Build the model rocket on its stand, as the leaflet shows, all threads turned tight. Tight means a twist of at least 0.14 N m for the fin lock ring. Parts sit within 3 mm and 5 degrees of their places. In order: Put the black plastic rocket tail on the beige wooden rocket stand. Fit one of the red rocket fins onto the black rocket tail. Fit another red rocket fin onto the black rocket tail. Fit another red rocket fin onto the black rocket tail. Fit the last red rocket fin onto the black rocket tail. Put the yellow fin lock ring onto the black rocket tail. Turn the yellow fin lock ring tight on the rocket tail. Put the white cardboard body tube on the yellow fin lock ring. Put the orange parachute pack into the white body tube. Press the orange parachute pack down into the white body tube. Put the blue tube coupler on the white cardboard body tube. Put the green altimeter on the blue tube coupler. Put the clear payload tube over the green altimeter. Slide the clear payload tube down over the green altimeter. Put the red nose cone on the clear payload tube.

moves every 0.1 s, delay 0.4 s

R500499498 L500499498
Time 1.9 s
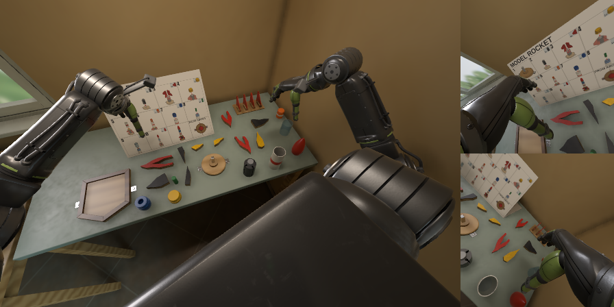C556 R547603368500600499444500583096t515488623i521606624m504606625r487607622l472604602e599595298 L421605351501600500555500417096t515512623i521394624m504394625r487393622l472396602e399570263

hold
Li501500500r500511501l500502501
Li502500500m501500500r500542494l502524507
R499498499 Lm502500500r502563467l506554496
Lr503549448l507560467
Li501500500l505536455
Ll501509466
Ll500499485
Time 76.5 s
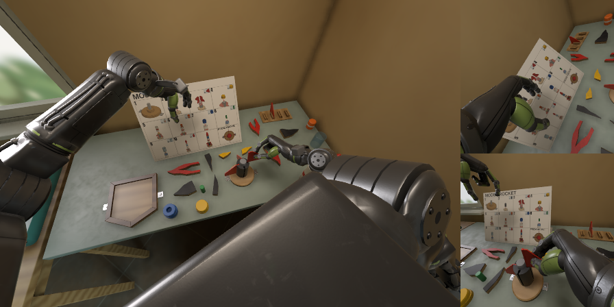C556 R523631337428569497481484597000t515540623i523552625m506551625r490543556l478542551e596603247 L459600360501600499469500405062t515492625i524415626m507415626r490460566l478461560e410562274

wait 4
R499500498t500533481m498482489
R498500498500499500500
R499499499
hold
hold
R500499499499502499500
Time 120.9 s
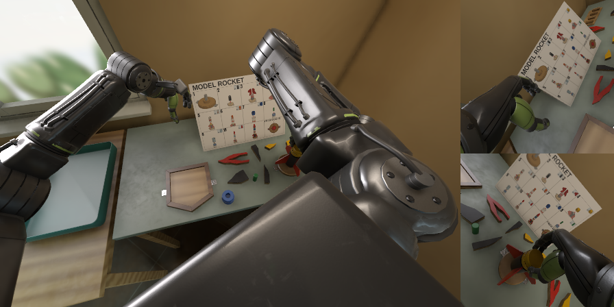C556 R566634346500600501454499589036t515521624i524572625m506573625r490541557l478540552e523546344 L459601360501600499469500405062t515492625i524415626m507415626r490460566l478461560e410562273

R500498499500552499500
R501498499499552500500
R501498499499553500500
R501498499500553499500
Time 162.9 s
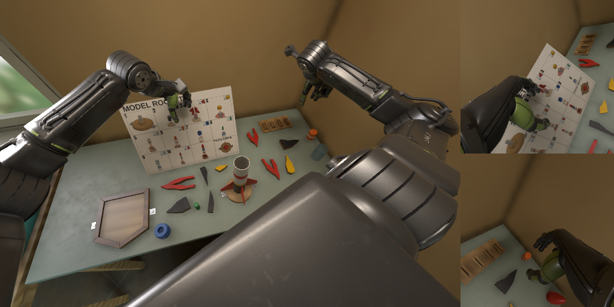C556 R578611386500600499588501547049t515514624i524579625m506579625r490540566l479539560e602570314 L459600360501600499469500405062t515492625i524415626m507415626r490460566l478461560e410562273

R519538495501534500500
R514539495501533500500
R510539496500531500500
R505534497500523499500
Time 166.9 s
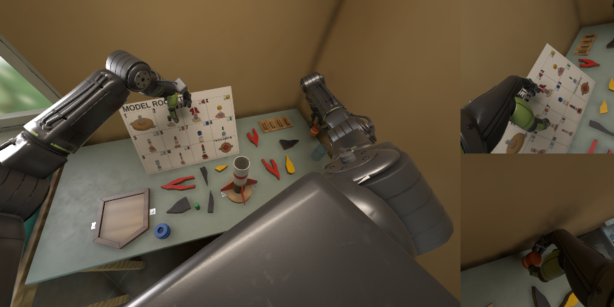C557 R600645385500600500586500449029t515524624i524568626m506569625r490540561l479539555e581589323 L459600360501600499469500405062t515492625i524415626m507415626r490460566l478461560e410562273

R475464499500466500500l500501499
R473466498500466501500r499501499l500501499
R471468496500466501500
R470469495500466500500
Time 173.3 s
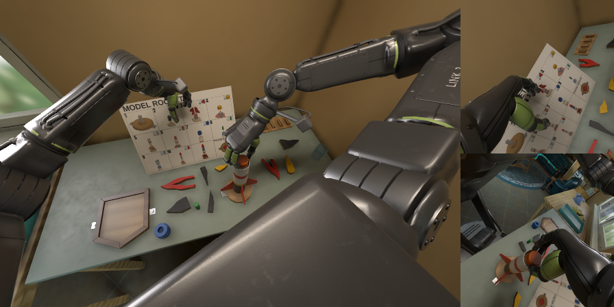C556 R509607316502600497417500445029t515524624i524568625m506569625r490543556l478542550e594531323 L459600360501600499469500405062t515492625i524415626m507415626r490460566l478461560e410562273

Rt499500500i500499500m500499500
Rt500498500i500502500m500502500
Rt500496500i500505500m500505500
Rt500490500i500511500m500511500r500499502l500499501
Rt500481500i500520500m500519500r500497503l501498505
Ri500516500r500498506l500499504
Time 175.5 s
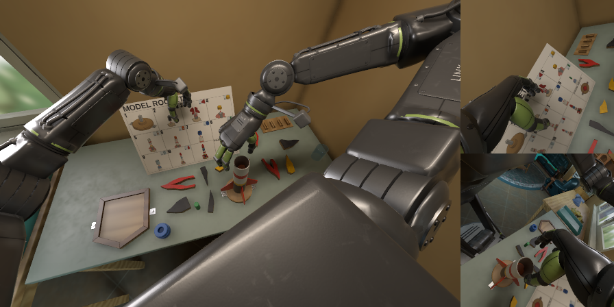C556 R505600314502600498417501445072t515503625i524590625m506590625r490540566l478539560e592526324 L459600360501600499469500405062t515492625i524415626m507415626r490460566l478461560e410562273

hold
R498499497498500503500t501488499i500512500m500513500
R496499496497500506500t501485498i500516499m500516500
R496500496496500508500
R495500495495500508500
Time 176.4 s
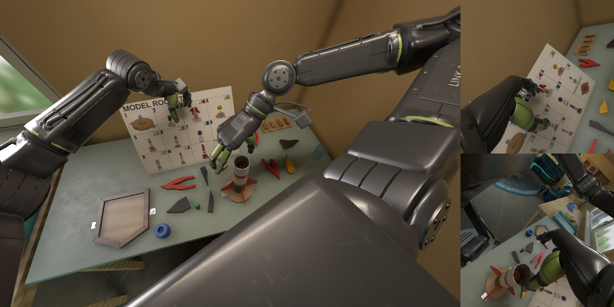C556 R502599312493599492417490445096t515489623i524606624m506605625r490540566l478539560e594530324 L459600360501600499469500405062t515492625i524415626m507415626r490460566l478461560e410562273

R497509496497500506500
R498516497499500503500
R499522498
R499525498
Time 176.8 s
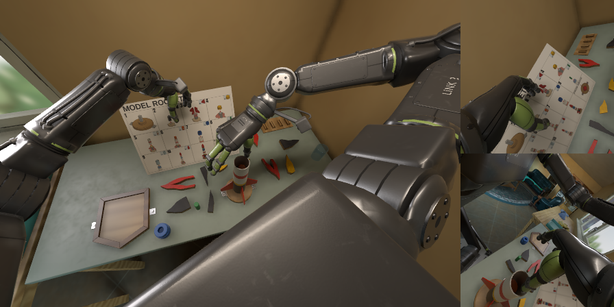C556 R499600310481597485419476446096t515488623i524606624m506606625r490540566l478539560e597536323 L459600360501600499469500405062t515492625i524415626m507415626r490460566l478461560e410562273

R500523499
R500518499
R500511499500500501500
R500505498
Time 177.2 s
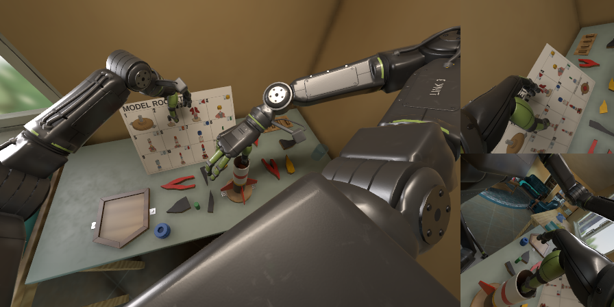C556 R498608309477596483420471447096t515488623i524606624m506606625r490540566l478539560e595539324 L459600360501600499469500405062t515492625i524415626m507415626r490460566l478461560e410562273

R500501498
hold
hold
R499500498
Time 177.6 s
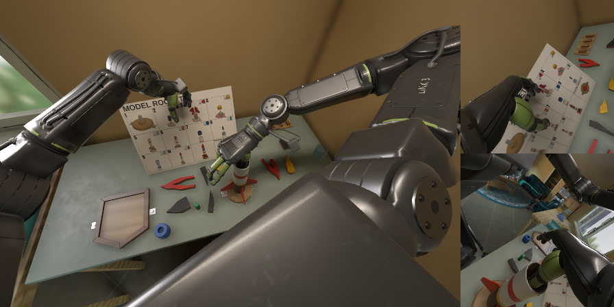C556 R498615309476596482421470447096t515487623i524606624m506606625r490540566l478539560e592540327 L459600360501600499469500405062t515492625i524415626m507415626r490460566l478461560e410562273

R498500498
R498500497
hold
R499500497t499503501
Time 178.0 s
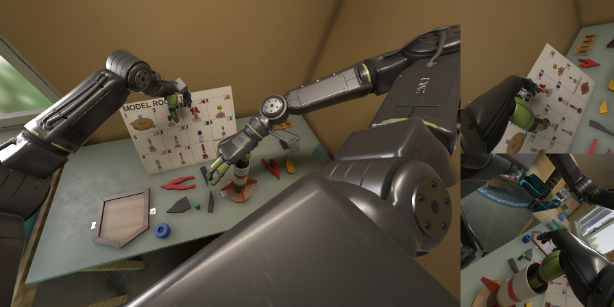C556 R498615310477596483420471447096t515487623i524606624m506606625r490540566l478539560e592540328 L459600360501600499469500405062t515492625i524415626m507415626r490460566l478461560e410562273

hold
R500499498
R500492498t499504501
R500483498t499504501
R500474498t500501500
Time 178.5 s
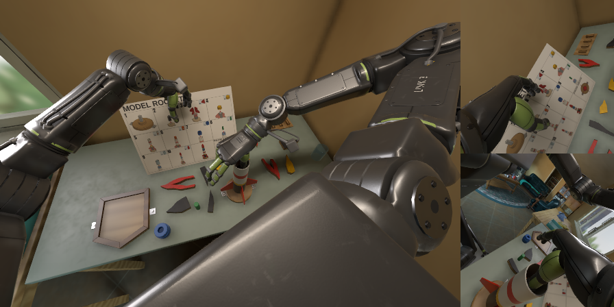C556 R497615309477596483420471447096t516486622i524606624m506606625r490540566l478539560e591540328 L459600360501600499469500405062t515492625i524415626m507415626r490460566l478461560e410562273

R500471498500500499500t501498500
R500478497502500497500
R500487499504500494500t500499500
R500491500505500492500
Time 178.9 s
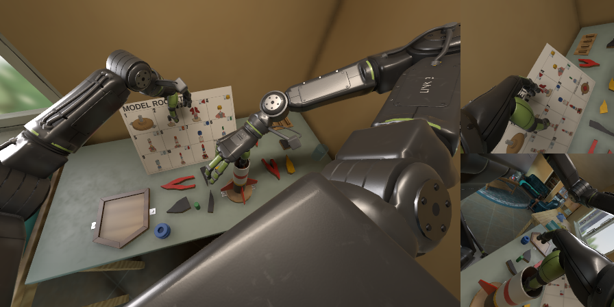C556 R498611309476596483421471447096t514490623i524606624m506606625r490540566l478539560e593539327 L459600360501600499469500405062t515492625i524415626m507415626r490460566l478461560e410562273

R501493500506501491500
R501493499506501491500e486472503
R501493499506500491500e483470503
R501494499506500492500
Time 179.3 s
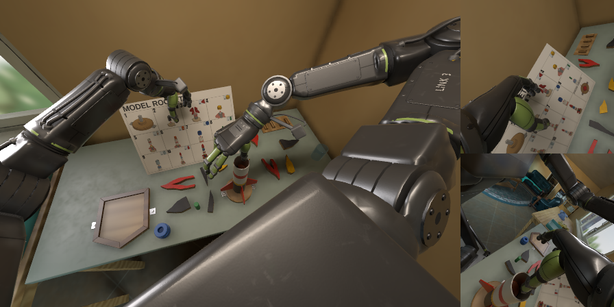C556 R498603309482598487419478446096t515488623i524606624m506606625r490540566l478539560e594535325 L459600360501600499469500405062t515492625i524415626m507415626r490460566l478461560e410562273

R501495499505500493500
hold
hold
hold
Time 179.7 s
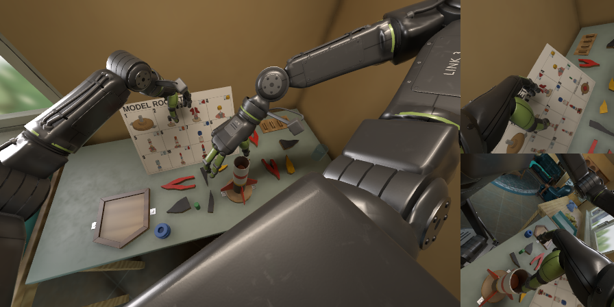C556 R499601310496600496417494445096t515488623i524606624m506606625r490540566l478539560e588524326 L459600360501600499469500405062t515492625i524415626m507415626r490460566l478461560e410562273

hold
hold
hold
hold
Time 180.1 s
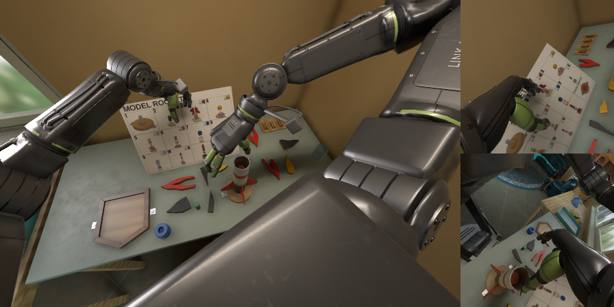C556 R500600310501600499417500445096t515488623i524606624m506606625r490540566l478539560e585518326 L459600360501600499469500405062t515492625i524415626m507415626r490460566l478461560e411562273

R504499510500503500500 L497500485t500503500i500497500m500497500
R510499522500507500500 L493503470500499500500
R515499532500511500500 L490507457500498500500
R518499539501513500500 L489509451500498500500
R520499542501514499500 L488512448
R520499543501514499500e516516490 L488514448500499500500
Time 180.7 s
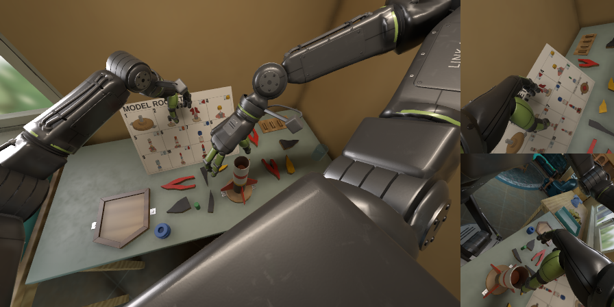C556 R500600312501600499416500446096t515488623i524606624m506606625r490540566l478539560e586520325 L459600358501600499469500405063t515492625i524414626m507414626r490460566l478461560e409563272

R520499544500514499500e513515492 L488516449499498500500
R520499543500514500500e507512495 L488516449499498500500
R520499543501514500500e505507496 L488518450499498500500
R519498543501514499500e502504499 L489519451
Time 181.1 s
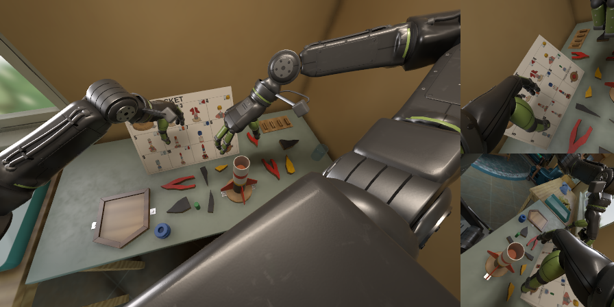C556 R508600329500600499407500463096t515488623i524606624m506606625r490540566l478539560e597529320 L454604338501600500472501404067t515494625i524412626m507412626r490460566l478461560e395568259

R520499543501514499500e499502502 L489521451499499500500
R519499542501514499500 L489523452500498500500
R516498536501512500500 L490526454
R513499528501509500500 L490529455499499500500
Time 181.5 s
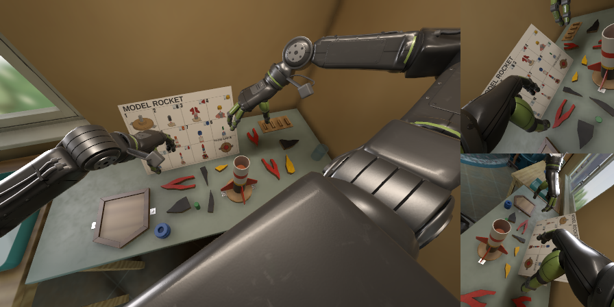C556 R516600348499600499401499483096t515488623i524606624m506606625r490540566l478539560e601535317 L449612316501600500475500403067t515494625i524412626m507412626r490460566l478461560e385574243

R507499515501505500500 L490532459499498500500
L492536463500498500500e499507459
R500498499 L493541469e502507465
L495544476500499500500
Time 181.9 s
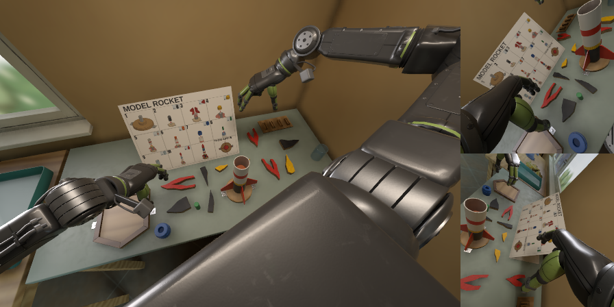C556 R524600367500600499400500503096t515488623i524606624m506606625r490540566l478539560e601535319 L445622296502600500477501403067t515495625i524412626m507412626r490460566l478461560e379579223

L497539486
L499529494500499501500
L500516499
L500505499
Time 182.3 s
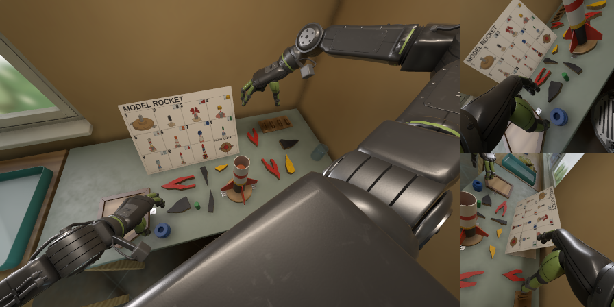C556 R526600371500600499400500508096t515488623i524606624m506606625r490540566l478539560e600535319 L441638280502600500479500402067t515495625i524412626m507412626r490460566l478461560e378582205

hold
hold
hold
hold
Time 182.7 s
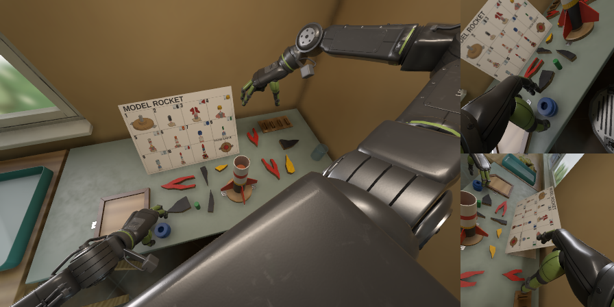C556 R526600372500600499400500508096t515488623i524606624m506606625r490540566l478539560e600535319 L441651277501600500480500402067t515495625i524412626m507412626r490460566l478461560e381587201

L500505499500500499500t500496500i500504500m500505500
L501510500
L501512499t500496500m500505500
L500511499t500497500i500504500m500506500
Lt500496500i500504500
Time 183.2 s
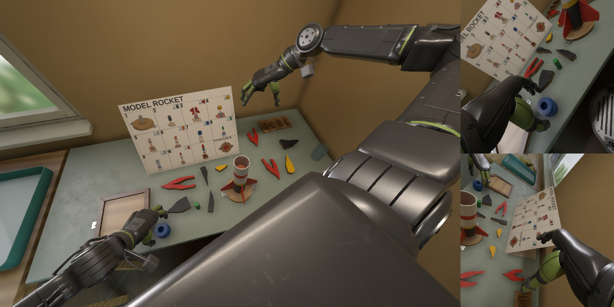C556 R526600371500600499400500508096t515488623i524606624m506606625r490540566l478539560e600535319 L441651277501600500480500402067t515495625i524412626m507412626r490460566l478461560e381587201

L500501499i500505500m500506500
Lt500496500i500505500m500506500
Lt500496500i500506500m500506500
Lt500496500i500506500m500506500
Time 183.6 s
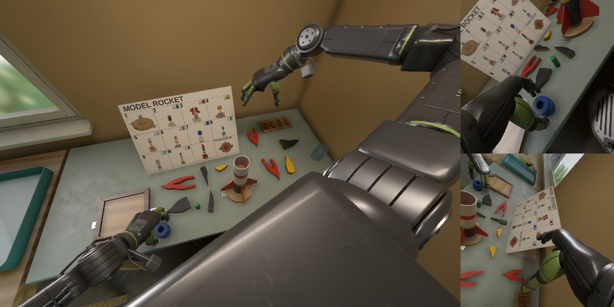C556 R526600371500600499400500508096t515488623i524606624m506606625r490540566l478539560e600535319 L441656277502600499480500402057t515490625i524417626m507419626r490460566l478461560e382589200

Lt500496500i500506500m500506500
Lt500495500i500506500m500506500
Lt500500499i500507499m500501499
Li500504500
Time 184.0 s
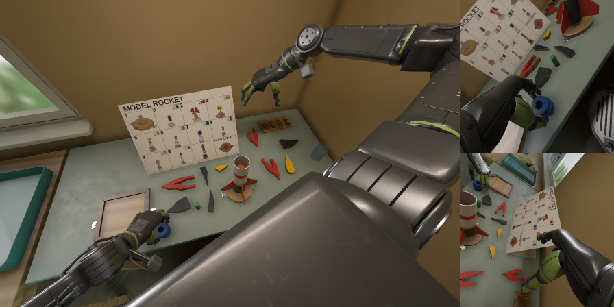C556 R526600371500600499400500508096t515488623i524606624m506606625r490540566l478539560e600535319 L441656277502600500480500402045t515485625i524423626m507426626r490460566l478461560e382589200

Lt500489499i499504499m499506498r500500499l501500499
Lt501481497i499506498m499509497r500500497l501500497
L499497499t501483498m500508498
L499487499t501483497i499507498m500509497r500500497l501500497
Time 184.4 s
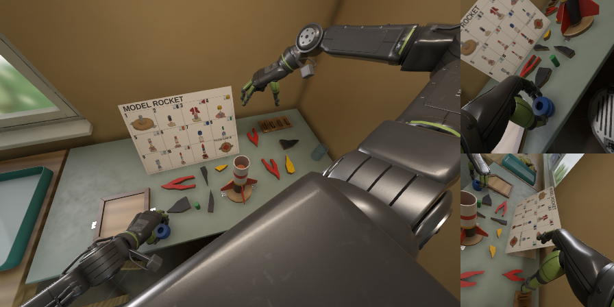C556 R526600371500600499400500508096t515488623i524606624m506606625r490540566l478539560e600535319 L441656277502600500480500402039t515484625i524430626m507431626r490460566l478461560e382589200

L500474499r500500497l501499497
L503461501500503500500r500500497e491484507
L507453503500506500500r500500497l500500498e489480513
L514451507500507500500r500500497l500500498e492484522
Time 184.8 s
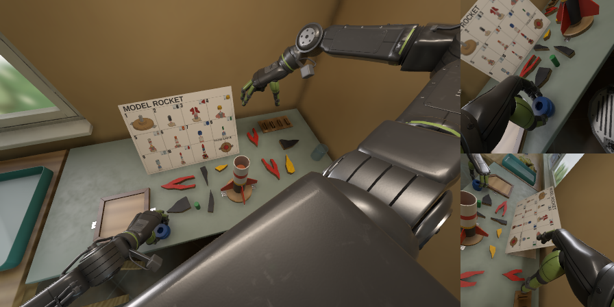C556 R526600371500600499400500508096t515488623i524606624m506606625r490540566l478539560e600535319 L441656277502600500480500402036t515483624i524431625m506431625r490460563l479461557e382589200

L520452511500507500500e495489533
L526456515500508500500t501481497i499508499m500510497r499499498l500499498e499492543
L530459517500508500500t502479496i498509498m500511496e504493550
L534462519500508500500t502478495l500499499e509493556
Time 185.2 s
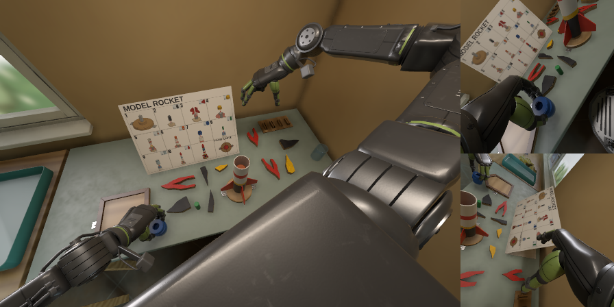C556 R526600371500600499400500508096t515488623i524606624m506606625r490540566l478539560e600535319 L442641278502600500476500403036t515483624i524431625m506431625r491460560l479461554e379583203

L536465520500508500500i498510497m499512496r500499499l500499499e514492558
L537468521500507500500e519490557
L539470521500507499500r500498499l500499500e523488555
L540472522501508499500
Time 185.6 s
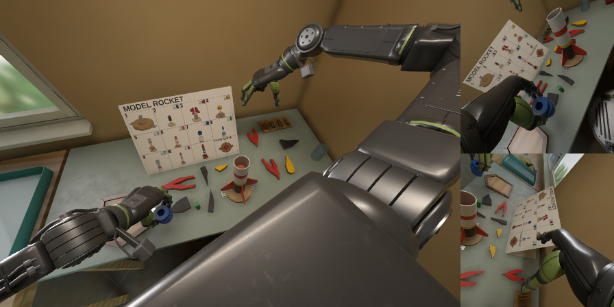C556 R526600371500600499400500508096t515488623i524606624m506606625r490540566l478539560e600535319 L453622284501600500465500406036t515482624i524431626m507431625r490459557l479460552e378579221

L541474523501508500500
L541477523500507500500
L542478524500507500500
L543481524501508499500
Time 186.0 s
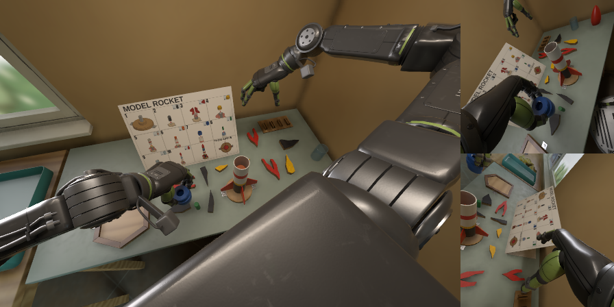C556 R526600371500600499400500508096t515488623i524606624m506606625r490540566l478539560e600535319 L469608293502600499455500411035t516482624i523431625m506432625r490458556l478459551e386575245

L544484524501508499500
L542490523501507500500t500477495e536481527
L538496521501506500500e529469522
L524506513501504499500e516475512
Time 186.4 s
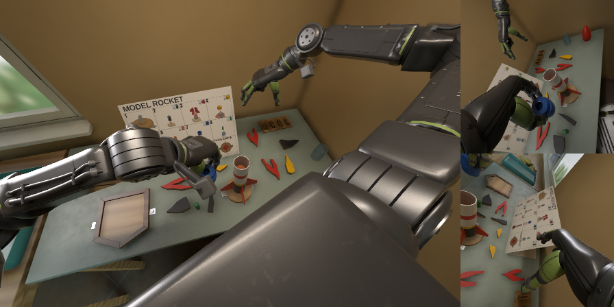C556 R526600371500600499400500508096t515488623i524606624m506606625r490540566l478539560e600535319 L487598304501600499445500417035t516482624i523431625m506432625r490457556l478458551e401569265

L510513505501502499500e506487504
L501510500501501499500e502497501
Le501499500
L499500499
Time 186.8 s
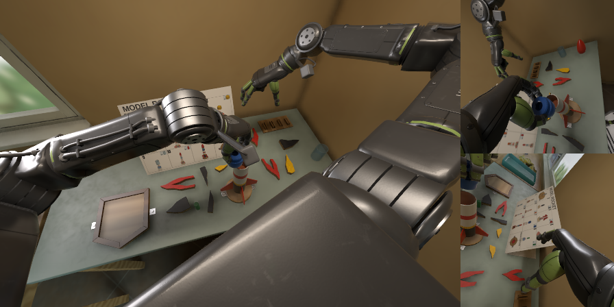C556 R526600371500600499400500508096t515488623i524606624m506606625r490540566l478539560e600534319 L505594315501600499436500423035t515482624i523431625m506432625r490457556l478458551e416560277

hold
hold
hold
hold
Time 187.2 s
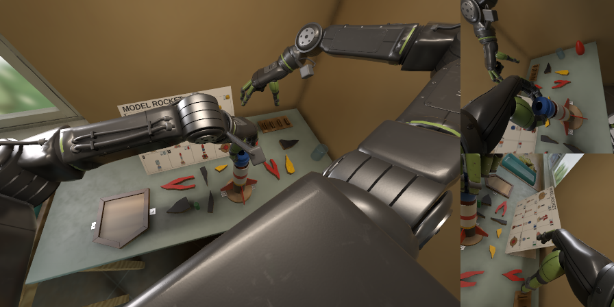C556 R526600371500600499400500508096t515488623i524606624m506606625r490540566l478539560e600534319 L508598316502600500434501425035t515482624i523431625m506432625r490457556l478458551e417556278

hold
hold
L501500498
L502502497501500501500
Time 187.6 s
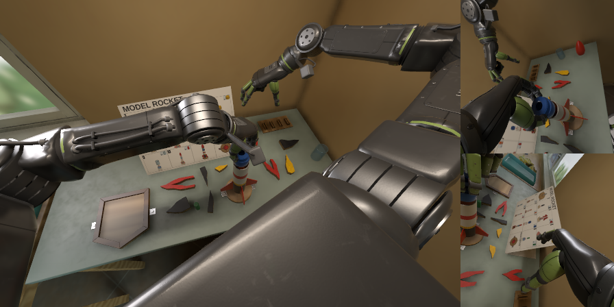C556 R526600371500600499400500508096t515488623i524606624m506606625r490540566l478539560e600535319 L508598317502600500434501425035t515482624i523431625m506432625r490457556l478458551e417556278

L501503498
L500503498
L499503498
L499503498
L499504499
L499505499m500513495
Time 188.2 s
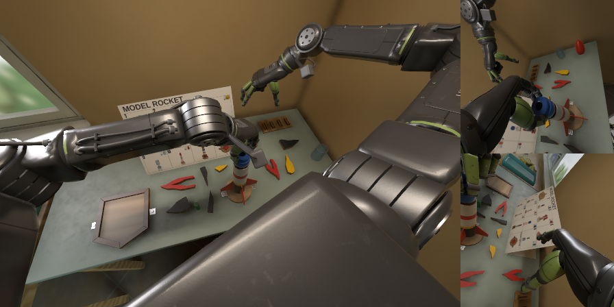C556 R526600371500600499400500508096t515488623i524606624m506606625r490540566l478539560e600534319 L509599316501600501434501425035t515482624i523431625m506432625r490457556l478458551e418557278

L499506499
L500506499
L500505499
L500504498
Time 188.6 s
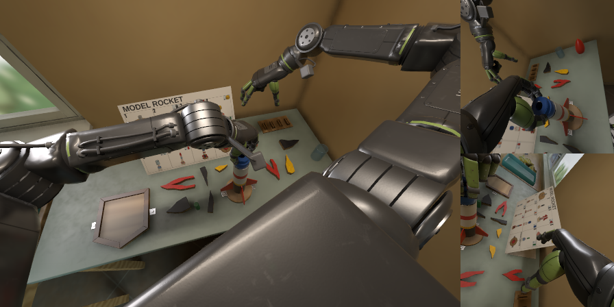C556 R526600371500600499400500508096t515488623i524606624m506606625r490540566l478539560e600534319 L509601316501600501434501425035t515482624i523431625m506432625r490457556l478458551e418558278

hold
hold
hold
hold
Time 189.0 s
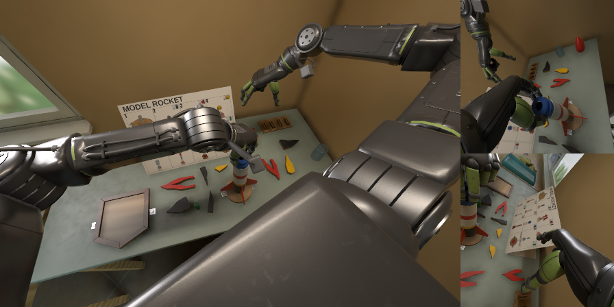C556 R526600371500600499400500508096t515488623i524606624m506606625r490540566l478539560e600534319 L509604316501600501434501425035t515482624i523432625m506432625r490457556l478458551e418560278

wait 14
Lt501487498i500505499m500507497
Lt500499500i500501500m500501500
Lt500502500i500498500m500498500
Lt500503500i499496500m500496500
Lt500508500i500489500m500488500r500501502l500501501
Lt500509500i500487500m500487500r500500504l501502503
Lt500503500i500491500m500491500r500501503l501503504
Li500497500m500497500r500502506l501501505
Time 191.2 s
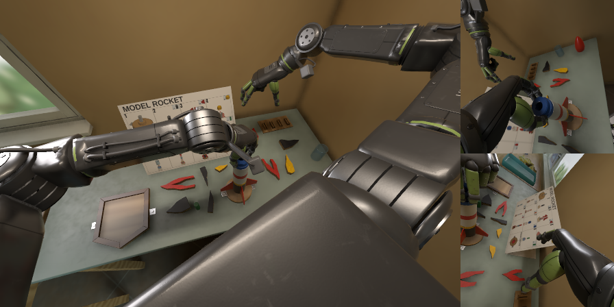C556 R526600371500600499400500508096t515488623i524606624m506606625r490540566l478539560e600534319 L509605316501600501434501425040t515485624i524430625m506430625r490457556l478458551e418560278

L500494499t501497500
L500483499r500501505l500500503
L495475497500497500500r500500502e498479501
L485475492500492500500r500500502l500500502e490469497
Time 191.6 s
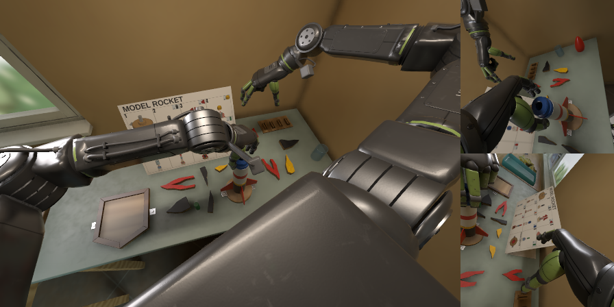C556 R526600371500600499400500508096t515488623i524606624m506606625r490540566l478539560e600534319 L509605316501600501434501425059t514491624i524417625m506417625r490458560l479461555e418560278

L474483487500487500500e481475492
L464495482500485500500
L460506480500484500500
L460515481499483500500e474515482
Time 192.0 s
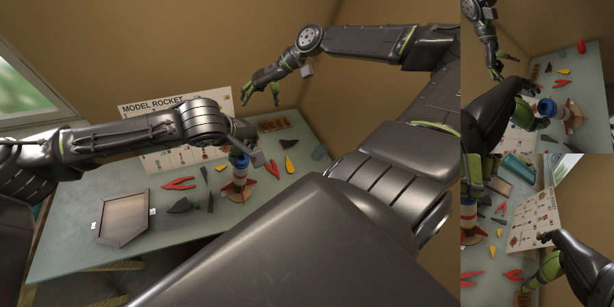C556 R526600371500600499400500508096t515488623i524606624m506606625r490540566l478539560e599534319 L507598316501600501437501423057t515489624i524417626m506417625r490460565l479461558e417556278

L463522483499483500500e477522482
L467528484499483500500
L471532485500483500500
L474535486500483501500
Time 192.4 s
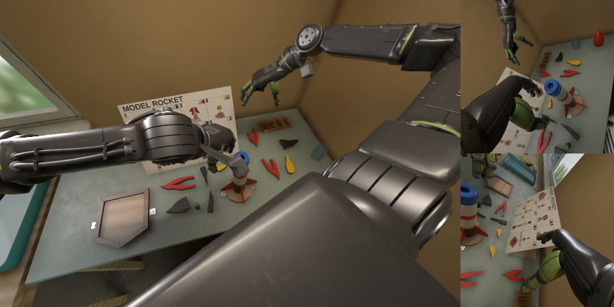C556 R526600371500600499400500508096t515488623i524606624m506606625r490540566l478539560e600534319 L492597309501600501456501410057t515489624i524417626m506417625r490460566l479461560e406550272

L477539488499483501500
L481542490499483500500
L485543492500483500500e502530490
L488544494500483500500e506530492
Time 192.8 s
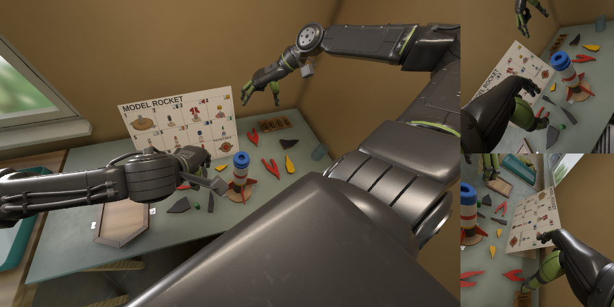C556 R526600371500600499400500508096t515488623i524606624m506606625r490540566l478539560e600535319 L478610303502600500481500402057t515489624i524417626m506417625r490460566l479461560e397560264

L492545495500483500500e510532493
L495545496500483500500e514533494
L497540497500486500500e514527495
L499532498500491500500
